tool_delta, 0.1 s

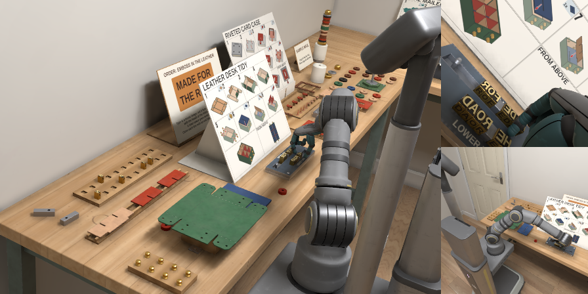R 353 852 1674, 2 100 5, -86 -1 52, 13, tips 13 21 104, 13 57 105, 5 36 56. Base. Camera 887, 6 46 89, 99 -12 0

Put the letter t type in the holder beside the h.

R502502486500500500501t500500500i500501500m500500504 B500500500
